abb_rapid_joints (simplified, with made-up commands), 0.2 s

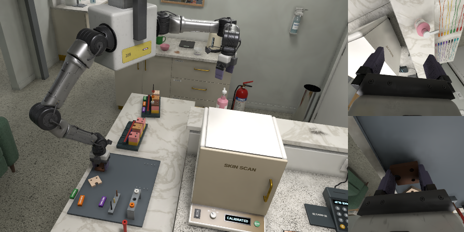R joints 0 52 -81 99 9 -48 139, 93 -294 30, 0 0 -100, 87 49 0, 54. L joints 87 47 -81 112 91 -97 65, 485 209 560, 0 0 -100, 0 100 0, 94. Torso joints 663. Base. Camera 1034 -961 1134, -48 68 -56, 78 62 7
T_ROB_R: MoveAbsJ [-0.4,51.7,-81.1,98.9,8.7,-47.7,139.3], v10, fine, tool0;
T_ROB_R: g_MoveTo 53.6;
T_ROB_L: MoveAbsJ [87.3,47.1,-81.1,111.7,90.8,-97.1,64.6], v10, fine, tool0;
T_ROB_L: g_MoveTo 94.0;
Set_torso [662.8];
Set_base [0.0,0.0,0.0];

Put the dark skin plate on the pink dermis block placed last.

T_ROB_R: MoveAbsJ [0.2,52.4,-82.0,104.2,8.1,-52.2,140.9], v150, fine, tool0;
T_ROB_R: g_MoveTo 45.5;
T_ROB_L: MoveAbsJ [87.2,47.1,-81.1,111.7,90.8,-97.1,64.5], v10, fine, tool0;
Set_base [0.0,0.1,0.0];
